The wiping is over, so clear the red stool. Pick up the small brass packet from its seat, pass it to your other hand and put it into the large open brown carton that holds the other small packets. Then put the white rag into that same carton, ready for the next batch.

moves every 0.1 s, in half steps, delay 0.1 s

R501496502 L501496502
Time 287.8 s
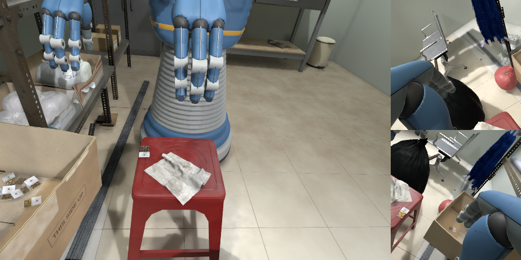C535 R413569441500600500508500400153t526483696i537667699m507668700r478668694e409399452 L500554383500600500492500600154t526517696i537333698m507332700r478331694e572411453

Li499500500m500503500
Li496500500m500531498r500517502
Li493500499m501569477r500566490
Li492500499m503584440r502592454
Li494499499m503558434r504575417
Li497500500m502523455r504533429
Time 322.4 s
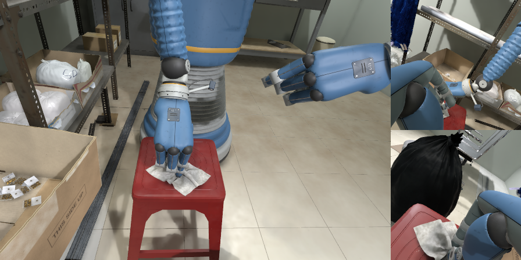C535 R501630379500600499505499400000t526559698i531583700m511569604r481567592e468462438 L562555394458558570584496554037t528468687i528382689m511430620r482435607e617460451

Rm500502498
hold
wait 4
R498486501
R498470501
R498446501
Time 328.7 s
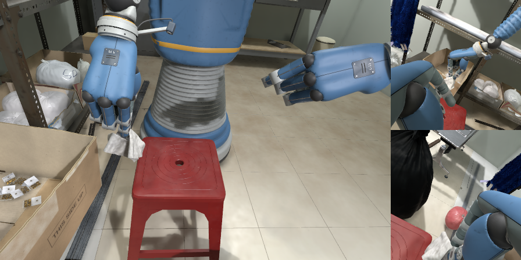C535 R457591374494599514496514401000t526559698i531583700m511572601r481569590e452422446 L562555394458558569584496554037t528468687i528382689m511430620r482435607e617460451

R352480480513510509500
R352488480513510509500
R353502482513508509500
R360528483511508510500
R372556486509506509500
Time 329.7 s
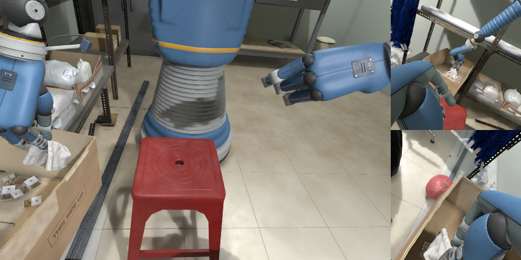C535 R408609369489594532486530406000t526559698i531583700m511572601r481569590e439448436 L562555394458559569584496554037t528468687i528382689m511430620r482435607e617460451

R485646505
R486648504
R486646504
R486636504
R489622505
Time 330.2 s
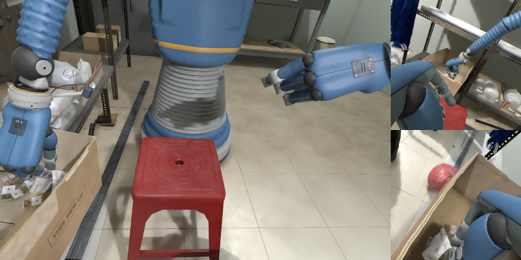C535 R404639370488594532486530406000t526559698i531583700m511572601r481569590e435475433 L562555394458559569584496554037t528468687i528382689m511430620r482435607e617460451

R491600504e492622512
R495580504e500606513
R497558503
R499538503
hold
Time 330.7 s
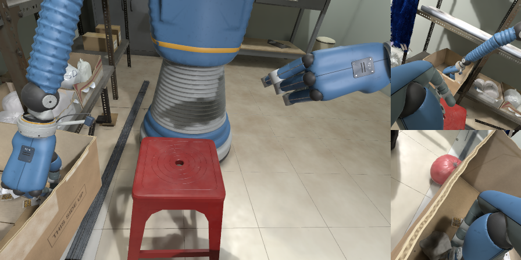C535 R402658370488594531486529405000t526559698i531583700m511572601r481569590e433493435 L562555394458559569584496554037t528468687i528382689m511430620r482435607e617460451

R501506502
hold
hold
hold
hold
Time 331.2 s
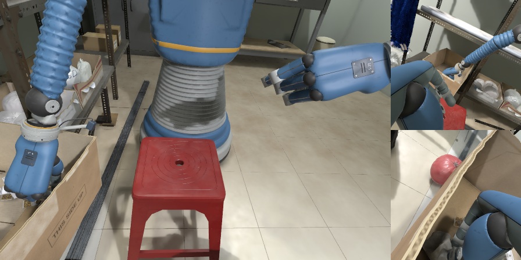C535 R402660370487595529486528405000t526559698i531583700m511572601r481569590e433494436 L562555394458558570584496554037t528468687i528382689m511430620r482435607e617460451

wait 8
Rt502516494i503485494m500500502r500499502
R499494503t501494499i499510501m500499509r500498508
Rt500473500i496533500m499499514r500497513
Rt500466501i496533501m499502511r500500511
Rt499475500i497522499m500500504r500499508
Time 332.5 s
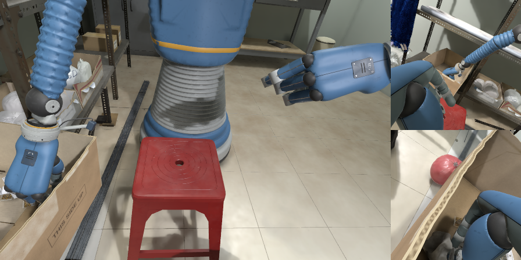C535 R402660370487595529486528405018t527543698i529604701m511570613r481566601e433494436 L562555394458558570584496554037t528468687i528382689m511430620r482435607e617460451

Rt500490500i499512499m500500503
Rt500498500i499507499
Rm500500503
Rm500499502
Rm500499502
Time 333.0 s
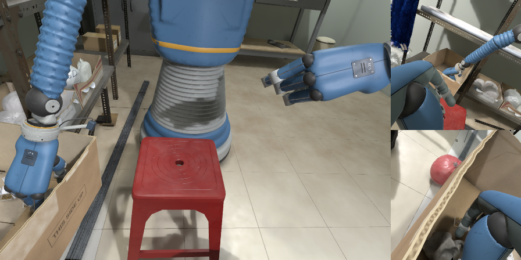C535 R402660370487595529486528405044t526527698i527623700m511570619r481565606e433494436 L562555394458558570584496554037t528468687i528382689m511430620r482435607e617460451

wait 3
R499494503
R499492503
R499490503
R499484503
R502476504
R503460503
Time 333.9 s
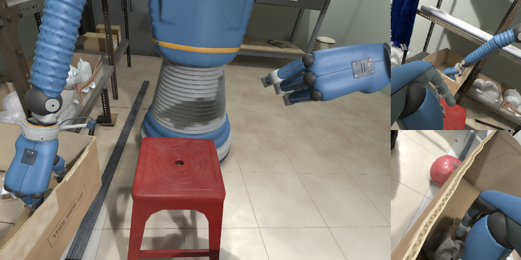C535 R403658370487595529486527405044t526527698i527623700m511570619r481565606e432492435 L562555394458558570584496554037t528468687i528382689m511430620r482435607e617460451

R505444502
R509422500
R509402500
R513382500
R515366500
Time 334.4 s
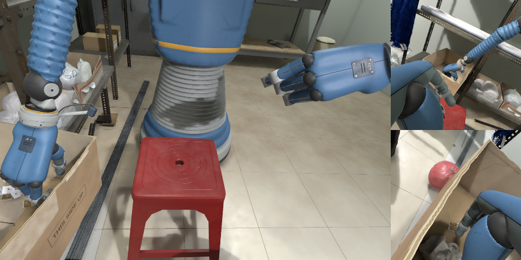C535 R405643369487595528486526404044t526527698i527623700m511570619r481565606e433475434 L562555394458558570584496554037t528468687i528382689m511430620r482435607e617460451

R518356501
R518352501
R522352501
R529354500
R543360498
